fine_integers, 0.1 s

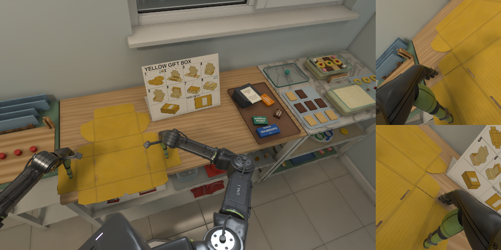R 566 -203 19, -9 0 -100, 100 -3 -9, 96, tips 15 -12 123, 21 106 124, 4 105 125, -13 107 122, -28 104 102. L 578 226 43, -11 1 -99, -99 4 11, 96, tips 15 12 123, 21 -106 124, 4 -106 125, -13 -107 122, -28 -104 102. Base. Camera 41 -79 980, 53 -24 -82, -32 -95 7
56561,-20261,1937,-22006,-21450,954,9600,1500,-1208,12305,2110,10569,12423,374,10522,12500,-1254,10674,12161,-2816,10440,10220,57800,22583,4279,21188,-22152,-1276,9600,1503,1198,12309,2112,-10566,12424,400,-10620,12530,-1256,-10691,12154,-2816,-10437,10222,0,0,0

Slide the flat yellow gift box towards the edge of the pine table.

56318,-20288,1062,-21980,-21417,1022,9600,1492,-1200,12307,2113,10562,12425,393,10631,12533,-1256,10665,12164,-2816,10434,10224,57817,22702,1915,21205,-22166,-1253,9600,1502,1196,12309,2112,-10564,12424,400,-10617,12530,-1257,-10692,12153,-2817,-10435,10223,-6,-15,2
